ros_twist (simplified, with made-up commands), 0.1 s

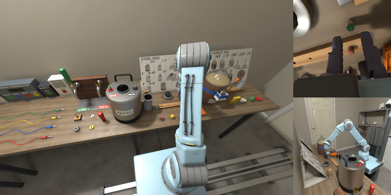R 523 -192 53, 0 0 -100, -18 -98 0, 25. Camera 18 169 633, 67 -13 -73, -19 -98 0

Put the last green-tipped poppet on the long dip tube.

twist: {linear: {x: -0.003, y: -0.021, z: -0.063}, angular: {x: 0.00, y: 0.00, z: 0.00}}
gripper: {position: 0.020}
